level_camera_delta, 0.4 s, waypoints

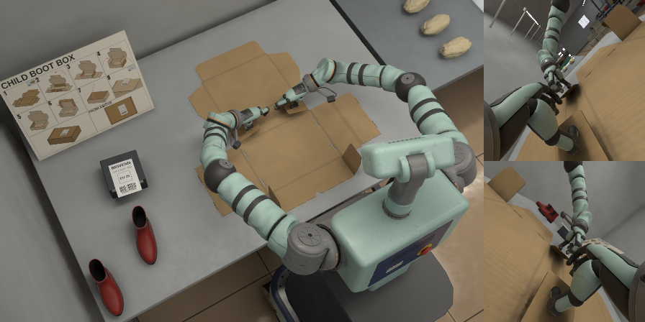R 196 1650 963, -37 91 -17, -84 -41 -37, 31, tips 14 9 91, 13 68 91, 5 37 63. L 112 1650 916, 33 91 23, -74 40 -53, 31, tips 14 -9 91, 13 -68 91, 5 -37 62. Base. Camera 1696, 3 91 42, 100 -3 0

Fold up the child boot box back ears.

R495515495501500498498t499502499i500500501m500500500 L506514501499499502498t499498499i500500500m500500500 B500500500
